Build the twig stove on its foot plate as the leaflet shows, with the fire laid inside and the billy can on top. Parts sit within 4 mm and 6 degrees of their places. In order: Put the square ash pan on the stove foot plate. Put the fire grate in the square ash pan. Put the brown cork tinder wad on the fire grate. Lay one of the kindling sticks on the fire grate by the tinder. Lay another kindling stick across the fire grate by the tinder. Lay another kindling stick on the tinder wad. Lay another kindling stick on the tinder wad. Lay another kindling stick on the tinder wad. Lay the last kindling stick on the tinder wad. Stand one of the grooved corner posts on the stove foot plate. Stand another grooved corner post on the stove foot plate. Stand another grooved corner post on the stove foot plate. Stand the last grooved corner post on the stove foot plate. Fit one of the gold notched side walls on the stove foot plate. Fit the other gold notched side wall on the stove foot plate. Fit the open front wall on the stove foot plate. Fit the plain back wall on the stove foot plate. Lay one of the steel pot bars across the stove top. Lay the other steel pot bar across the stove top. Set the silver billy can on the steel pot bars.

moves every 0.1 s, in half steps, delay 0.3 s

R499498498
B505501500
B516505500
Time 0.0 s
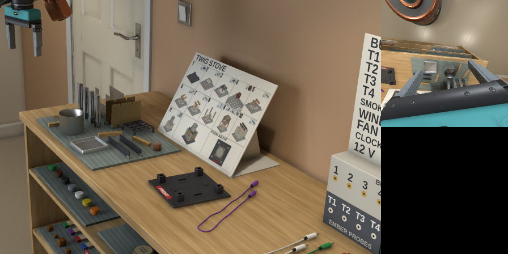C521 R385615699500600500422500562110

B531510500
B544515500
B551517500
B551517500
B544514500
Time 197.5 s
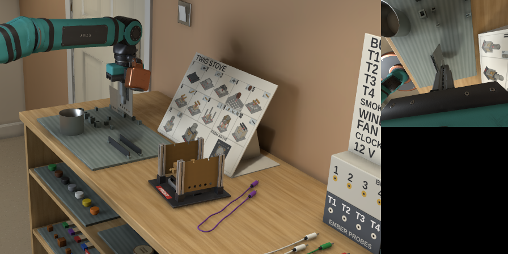C521 R460657713500600500587500550001

R556474371498504499500
R556474371
R558476370
R558476370498502499500
R556478371499504498500
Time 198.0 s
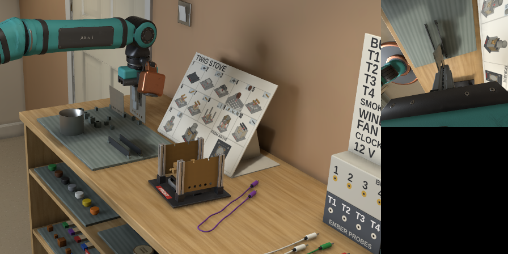C521 R470653689500600501588500548001

R556480371
R556482371
R557484368498502499500
R556486371
R551492378498504499500
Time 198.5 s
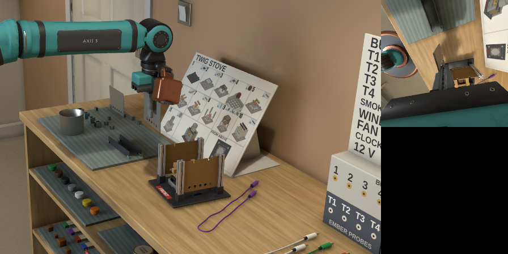C521 R484648660500600501588500547001

R547498392
R535508416
R525516441
R512522468
R505524486
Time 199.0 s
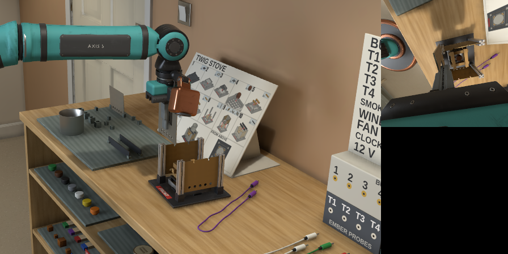C521 R495647635500600501589500545001

R501516496
hold
hold
hold
hold
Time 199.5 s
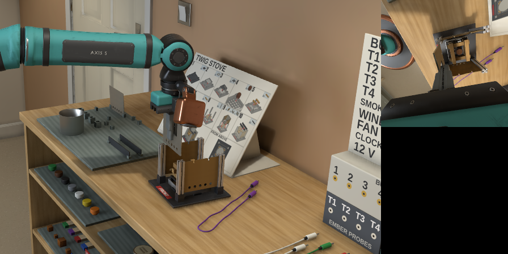C521 R497652631500600500589500545001

hold
R496498501
R494498502
hold
hold
R496496501
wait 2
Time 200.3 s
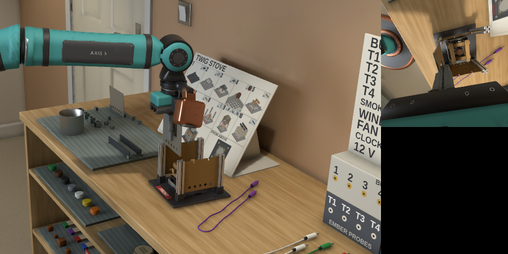C521 R497652632500600500589500545001

hold
R498502499
R498506499501502502500
R498510499
R498510499
R496510499
R496508499
R496508501
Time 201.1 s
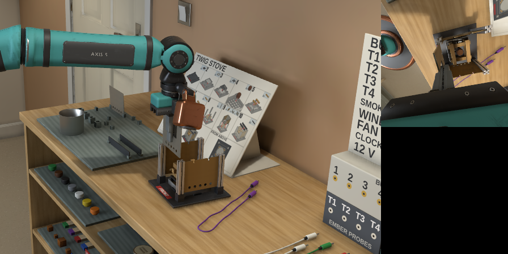C521 R497654632499600500590500544001

R498510501
R498508501
hold
hold
hold
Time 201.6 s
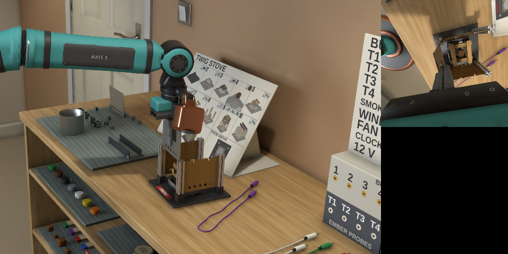C521 R496656632499600500590500544001

R498510499
R498524499
R498542499
R498554499499500498500
R496562499
R496564499
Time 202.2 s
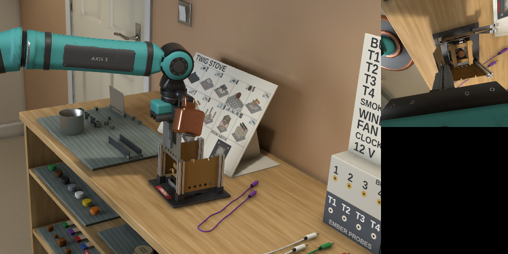C521 R496659632499600500590501544001

R498558499
R498550499
R498540501
R496528501
R498518501
